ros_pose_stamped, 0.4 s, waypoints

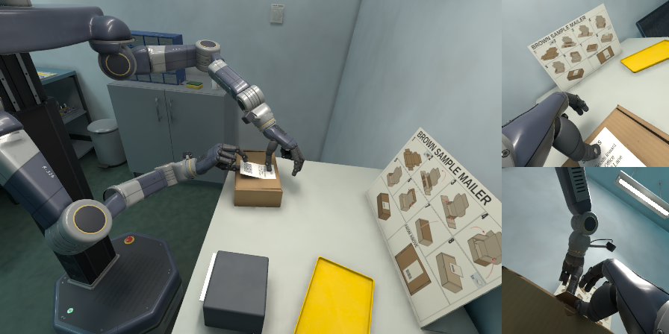R 520 135 897, 92 27 -29, 28 8 96, 22, tips 15 26 125, 24 62 126, 6 62 125, -10 40 64, -22 40 59. L 647 157 885, 10 -22 -97, -99 8 -12, 65, tips 16 -6 124, 24 -86 125, 7 -87 125, -10 -40 66, -22 -39 59. Base. Camera 683 -488 1319, -17 81 -56, 97 25 6
right_pose: {position: {x: 0.5201, y: 0.1355, z: 0.8974}, orientation: {x: 0.483, y: 0.642, z: 0.476, w: 0.357}}
right_gripper: {position: 0.0216}
right_thumb: {thumb_x: 0.0153, thumb_y: 0.0256, thumb_z: 0.1247}
right_index: {index_x: 0.0236, index_y: 0.0625, index_z: 0.1257}
right_middle: {middle_x: 0.0063, middle_y: 0.0619, middle_z: 0.1251}
right_ring: {ring_x: -0.0097, ring_y: 0.0401, ring_z: 0.0637}
right_little: {little_x: -0.0217, little_y: 0.0395, little_z: 0.0588}
left_pose: {position: {x: 0.6469, y: 0.1567, z: 0.8848}, orientation: {x: 0.670, y: -0.732, z: 0.117, w: 0.037}}
left_gripper: {position: 0.0651}
left_thumb: {thumb_x: 0.0157, thumb_y: -0.0062, thumb_z: 0.1245}
left_index: {index_x: 0.0237, index_y: -0.0861, index_z: 0.1254}
left_middle: {middle_x: 0.0067, middle_y: -0.0865, middle_z: 0.1251}
left_ring: {ring_x: -0.0102, ring_y: -0.0403, ring_z: 0.0657}
left_little: {little_x: -0.0216, little_y: -0.0391, little_z: 0.0595}
base: {forward: 0.0000, left: 0.0000, turn_left: 0.000}

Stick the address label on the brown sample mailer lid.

right_pose: {position: {x: 0.5064, y: 0.1321, z: 0.8984}, orientation: {x: 0.491, y: 0.651, z: 0.463, w: 0.347}}
right_gripper: {position: 0.0159}
right_thumb: {thumb_x: 0.0146, thumb_y: 0.0317, thumb_z: 0.1241}
right_index: {index_x: 0.0236, index_y: 0.0624, index_z: 0.1257}
right_middle: {middle_x: 0.0063, middle_y: 0.0614, middle_z: 0.1254}
right_ring: {ring_x: -0.0097, ring_y: 0.0401, ring_z: 0.0657}
right_little: {little_x: -0.0214, little_y: 0.0397, little_z: 0.0591}
left_pose: {position: {x: 0.6459, y: 0.1570, z: 0.8699}, orientation: {x: 0.671, y: -0.731, z: 0.122, w: 0.030}}
left_gripper: {position: 0.0679}
left_thumb: {thumb_x: 0.0164, thumb_y: -0.0040, thumb_z: 0.1244}
left_middle: {middle_x: 0.0066, middle_y: -0.0867, middle_z: 0.1251}
left_ring: {ring_x: -0.0102, ring_y: -0.0403, ring_z: 0.0658}
left_little: {little_x: -0.0213, little_y: -0.0391, little_z: 0.0595}
base: {forward: -0.0001, left: -0.0001, turn_left: 0.000}
